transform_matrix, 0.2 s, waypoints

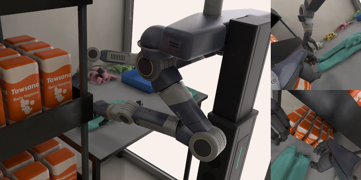R 503 248 893, 0 0 -100, 9 100 0, 31, tips 15 24 124, 21 70 126, 4 70 125, -12 71 121, -28 72 110. L 348 237 882, 47 0 -88, -88 0 -47, 31, tips 15 -24 125, 21 -70 125, 4 -70 125, -12 -70 122, -27 -73 109. Base. Camera -515 927 1560, 62 -65 -44, -70 -71 6
right matrix: -0.996 0.088 -0.002 0.503 0.088 0.996 0.003 0.248 0.003 0.003 -1.000 0.893; gripper: 0.031; thumb: 0.015 0.024 0.124; index: 0.021 0.070 0.126; middle: 0.004 0.070 0.125; ring: -0.012 0.071 0.121; little: -0.028 0.072 0.110
left matrix: 0.001 -0.882 0.472 0.348 -1.000 -0.001 -0.001 0.237 0.002 -0.472 -0.882 0.882; gripper: 0.031; thumb: 0.015 -0.024 0.125; index: 0.021 -0.070 0.125; middle: 0.004 -0.070 0.125; ring: -0.012 -0.070 0.122; little: -0.027 -0.073 0.109
base: 0.000 0.000 0.000

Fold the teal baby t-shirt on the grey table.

right matrix: -0.996 0.092 -0.002 0.504 0.092 0.996 0.002 0.249 0.002 0.002 -1.000 0.887; gripper: 0.033; thumb: 0.015 0.023 0.125; index: 0.021 0.071 0.126; middle: 0.004 0.071 0.125; ring: -0.012 0.072 0.121; little: -0.028 0.074 0.110
left matrix: 0.018 -0.911 0.413 0.356 -1.000 -0.019 0.002 0.239 0.006 -0.413 -0.911 0.877; gripper: 0.030; thumb: 0.015 -0.025 0.125; index: 0.021 -0.069 0.125; little: -0.027 -0.072 0.109
